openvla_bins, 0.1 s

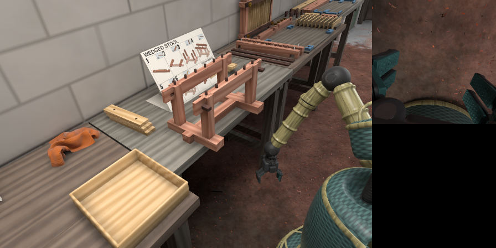R 506 341 1518, 8 87 48, 100 -9 0, 112. Base. Camera 1438, -10 -80 -59

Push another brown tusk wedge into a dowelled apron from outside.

121 132 136 131 104 115 255 128 128 128
